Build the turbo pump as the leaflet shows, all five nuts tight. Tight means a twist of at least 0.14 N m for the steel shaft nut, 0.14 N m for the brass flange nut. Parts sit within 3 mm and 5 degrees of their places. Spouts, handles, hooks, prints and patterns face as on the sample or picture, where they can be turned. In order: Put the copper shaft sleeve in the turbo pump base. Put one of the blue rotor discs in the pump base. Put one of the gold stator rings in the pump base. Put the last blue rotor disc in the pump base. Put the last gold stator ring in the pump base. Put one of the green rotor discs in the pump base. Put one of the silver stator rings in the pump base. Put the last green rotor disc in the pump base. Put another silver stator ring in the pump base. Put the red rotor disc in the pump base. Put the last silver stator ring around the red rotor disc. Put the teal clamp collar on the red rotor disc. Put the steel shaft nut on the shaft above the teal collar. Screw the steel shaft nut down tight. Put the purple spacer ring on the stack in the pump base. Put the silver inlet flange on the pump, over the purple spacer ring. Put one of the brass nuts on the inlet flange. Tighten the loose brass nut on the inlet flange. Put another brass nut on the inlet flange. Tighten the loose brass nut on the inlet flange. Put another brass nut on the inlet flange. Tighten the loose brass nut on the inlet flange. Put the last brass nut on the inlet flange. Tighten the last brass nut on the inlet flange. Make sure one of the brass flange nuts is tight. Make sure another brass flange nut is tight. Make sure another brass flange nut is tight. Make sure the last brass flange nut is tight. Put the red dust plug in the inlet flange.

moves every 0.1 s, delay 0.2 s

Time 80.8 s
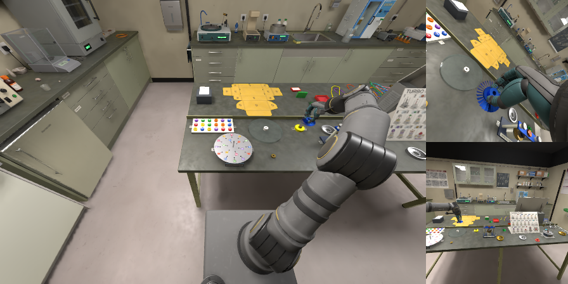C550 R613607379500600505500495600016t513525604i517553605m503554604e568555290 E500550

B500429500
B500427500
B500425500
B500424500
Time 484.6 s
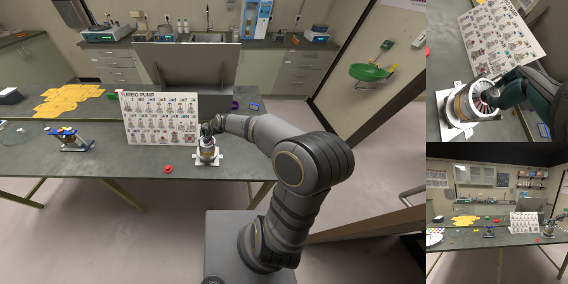C550 R494629370498600505447495585012t513522604i513556605m506538553e540547284 E500550

R501499500500516500500t500508498i501489497
Rt500509498i502488497
Rt501511497i503485496
Rt500508498i502489497
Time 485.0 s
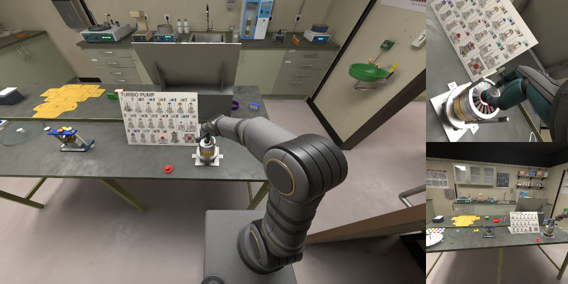C550 R494629370499600505468495595012t513523604i512556605m506538553e536547281 E500550

hold
hold
R501499500500507500500t500510498i501488497
R501499500500514500500t501512497i502486496
R501499500500520500500t501515496i502483495
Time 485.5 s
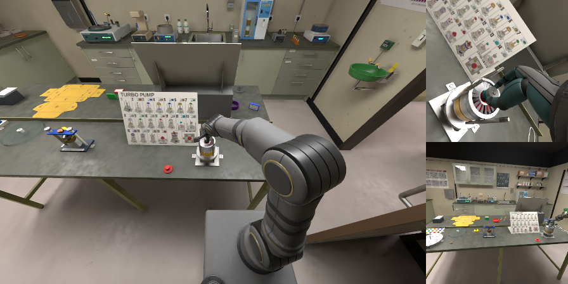C550 R494629370499600505471495596012t513522604i513556605m506538553e536547281 E500550

R501499500500522500500t501517495i503481494
R501499500500522500500t501519494i503479492
R501499500501522500500t502521493i504477491
R501499500501516500500
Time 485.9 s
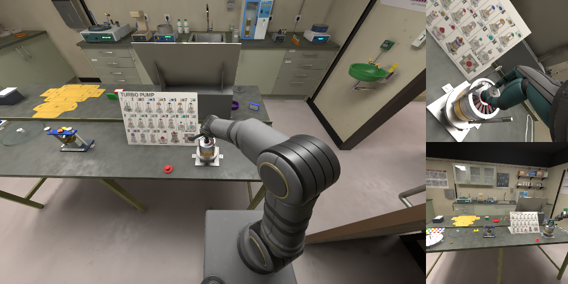C550 R494629370500600505489495599011t513523604i513556605m506538553e533547280 E500550

Rt502518494i502480493
Rt504520493i498479491
Rt505513496i496485495m500500499
Rt505508498i497490497
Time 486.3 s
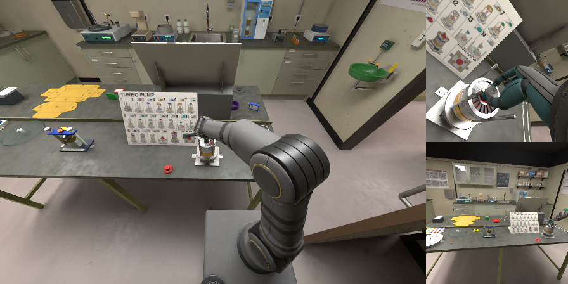C550 R494629370501600505509495599011t511523604i519555605m506538553e531547281 E500550

hold
R501499500500504500500i500490497
R501499500500510500500
R501499500500517500500
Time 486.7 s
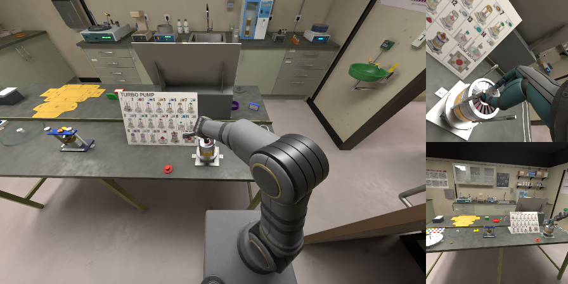C550 R494629370501600505509494599012t514522604i513556605m506538552e531547281 E500550

R501499500500521500500
R501499500500522500500
R501499500500522500500t500509498
R501499500500518500500
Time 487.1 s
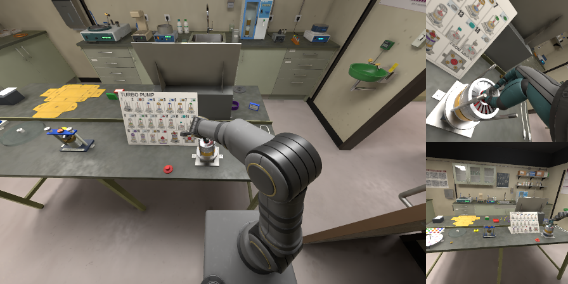C550 R494629370502600505524495597012t515522604i512556605m506538552e529548283 E500550

R501499500500512500500
hold
Rt499509498i502490497
hold
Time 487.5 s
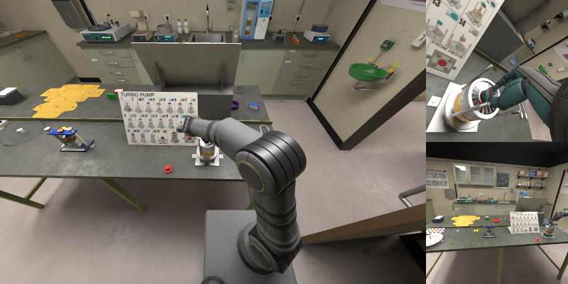C550 R494629370503600505544495590012t514522604i512556605m506538552e526550285 E500550

hold
R501499499500507500500
R501499500500514500500
R500499500500520500500
R501499500500522500500t499511497i501487496
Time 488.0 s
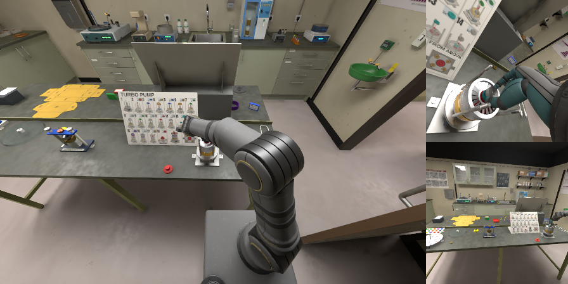C550 R494629370503600504546495588012t514522604i513556605m506538552e525550285 E500550

R501499500500522500500t499509497i501490497
R501499499500521500500t500509498
R501499499500515500500t501510497i502489497
Rt503513497i502486496
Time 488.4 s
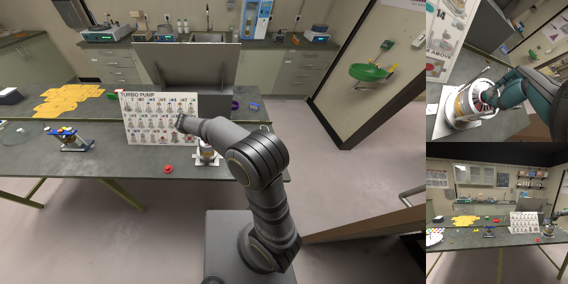C550 R494629370504600504566495575012t512522604i513556605m506538552e521553289 E500550

R501499499500503500500t503515496i502484495
Rt503517495i502482494
Rt503519494i502479493
Rt504522492i503477491
